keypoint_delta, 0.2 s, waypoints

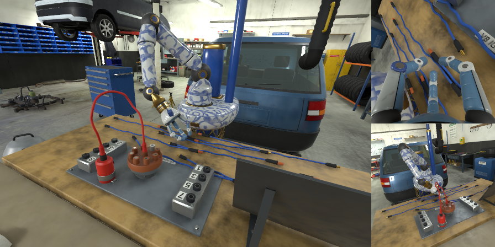R 9 353 679, 64 70 -31, -71 69 10, 28, tips 0 -22 147, 19 11 147, -19 11 146. Base. Camera 432, 1 39 92, 100 -3 0

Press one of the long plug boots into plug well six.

R506518500506484487516490500t500500500i500501500m500500500 B500500500
